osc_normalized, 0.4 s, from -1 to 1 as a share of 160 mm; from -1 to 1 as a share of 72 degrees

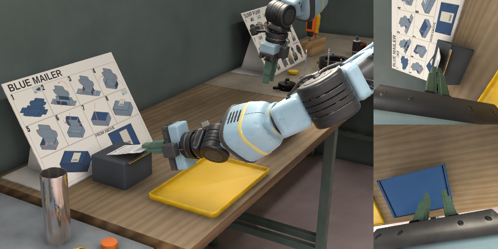R 530 -22 951, 13 0 -99, 1 -100 0, 26. L 608 524 885, 96 0 -27, -27 0 -96, 0. Base. Camera -187 1602 1436, 50 -79 -34, -85 -53 0

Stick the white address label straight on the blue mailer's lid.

[0.000, 0.000, 0.000, 0.000, 0.000, 0.000, 0.53, -0.224, -0.332, 0.320, 0.000, 0.000, 0.000, 1.00, 0.000, 0.000, 0.000]
